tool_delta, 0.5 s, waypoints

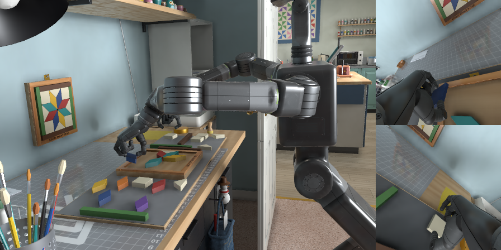R -106 369 1577, 0 100 -1, -94 0 33, 36, tips 15 12 111, 15 82 112, 6 43 74, -10 40 66, -21 40 59. L -213 360 1124, -2 100 2, 99 1 11, 18, tips 17 -23 107, 18 -68 108, 6 -45 63, -10 -43 56, -22 -42 51. Base. Camera 1302, -1 22 98, 100 4 0

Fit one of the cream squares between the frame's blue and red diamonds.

R479508514500499513501t500500500i500500500m500500500l500499501 L595566506499502458485t501489496i501511496m500500500r500500500l500500500 B500500500
